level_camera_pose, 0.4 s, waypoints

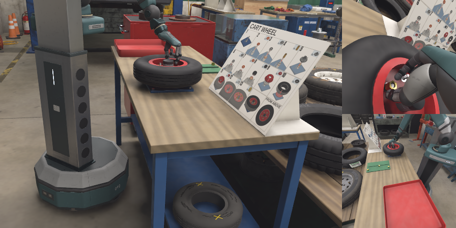R 23 351 1489, -1 100 -3, 87 0 -48, 14, tips 15 26 125, 16 67 126, 7 44 67. Base. Camera 1261, 2 39 92, 100 -5 0
R506588622499600497587500452014t500500500i500500500m500500500 B500500500

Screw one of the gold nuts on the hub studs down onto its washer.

R506581622499600497588500452014t500501500m499500508
